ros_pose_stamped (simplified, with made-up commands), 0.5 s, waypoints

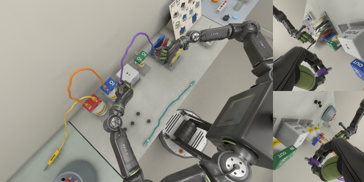R 592 -89 1037, 89 40 -20, -44 87 -22, 11, tips 16 34 124, 24 61 126, 7 59 125, -10 43 56, -22 42 51. L 594 222 1078, 89 -40 -20, 44 87 21, 12, tips 15 -33 124, 25 -60 126, 6 -60 124, -10 -43 56, -22 -42 51. Base. Camera 356 352 1670, 24 -25 -94, -76 -65 -2
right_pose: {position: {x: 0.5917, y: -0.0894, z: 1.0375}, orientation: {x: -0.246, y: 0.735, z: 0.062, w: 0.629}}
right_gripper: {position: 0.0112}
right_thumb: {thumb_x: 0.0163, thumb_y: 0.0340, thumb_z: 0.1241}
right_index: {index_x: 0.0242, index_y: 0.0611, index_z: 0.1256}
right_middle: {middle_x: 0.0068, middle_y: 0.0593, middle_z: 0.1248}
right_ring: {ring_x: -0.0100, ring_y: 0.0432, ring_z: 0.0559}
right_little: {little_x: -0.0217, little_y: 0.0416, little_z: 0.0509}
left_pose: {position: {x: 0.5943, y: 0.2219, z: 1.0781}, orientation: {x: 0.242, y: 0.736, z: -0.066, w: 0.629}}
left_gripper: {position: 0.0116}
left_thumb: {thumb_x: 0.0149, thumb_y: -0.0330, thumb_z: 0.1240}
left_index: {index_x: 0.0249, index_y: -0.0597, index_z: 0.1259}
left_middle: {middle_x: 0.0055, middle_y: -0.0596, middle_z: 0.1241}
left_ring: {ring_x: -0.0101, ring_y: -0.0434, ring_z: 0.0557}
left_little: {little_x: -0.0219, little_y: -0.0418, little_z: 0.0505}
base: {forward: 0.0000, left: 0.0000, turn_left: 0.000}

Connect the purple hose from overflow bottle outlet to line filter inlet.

right_pose: {position: {x: 0.6634, y: -0.0372, z: 1.0084}, orientation: {x: -0.127, y: 0.731, z: 0.082, w: 0.665}}
right_gripper: {position: 0.0000}
right_thumb: {thumb_x: 0.0186, thumb_y: 0.0609, thumb_z: 0.1129}
right_index: {index_x: 0.0213, index_y: 0.0463, index_z: 0.1203}
right_middle: {middle_x: 0.0058, middle_y: 0.0466, middle_z: 0.1189}
right_ring: {ring_x: -0.0102, ring_y: 0.0435, ring_z: 0.0558}
right_little: {little_x: -0.0210, little_y: 0.0408, little_z: 0.0518}
left_pose: {position: {x: 0.6646, y: 0.2285, z: 1.0501}, orientation: {x: 0.117, y: 0.734, z: -0.085, w: 0.663}}
left_gripper: {position: 0.0006}
left_thumb: {thumb_x: 0.0179, thumb_y: -0.0522, thumb_z: 0.1169}
left_index: {index_x: 0.0210, index_y: -0.0458, index_z: 0.1209}
left_middle: {middle_x: 0.0055, middle_y: -0.0526, middle_z: 0.1211}
left_ring: {ring_x: -0.0102, ring_y: -0.0437, ring_z: 0.0555}
left_little: {little_x: -0.0215, little_y: -0.0418, little_z: 0.0505}
base: {forward: -0.0001, left: -0.0004, turn_left: 0.000}
